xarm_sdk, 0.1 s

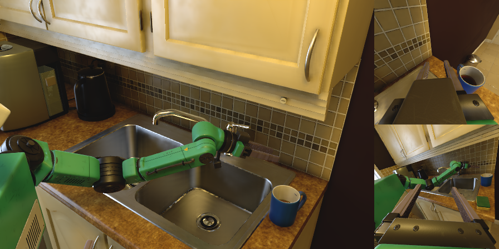R 320 -120 468, 12 99 -7, 92 -14 -38, 80. L 748 316 326, 93 -1 -36, 1 -100 5, 38. Camera 385 -467 886, 11 87 -48, 99 -13 0
right.set_servo_cartesian([320.4, -120.4, 467.6, -100.5, -67.5, 2.7])
right.set_gripper_position(850)
left.set_servo_cartesian([747.6, 316.1, 326.2, 172.1, -68.4, 8.2])
left.set_gripper_position(402)

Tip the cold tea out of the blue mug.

right.set_servo_cartesian([320.9, -120.2, 467.8, -100.6, -67.5, 2.7])
left.set_servo_cartesian([747.7, 261.2, 315.1, 176.0, -58.0, -3.8])
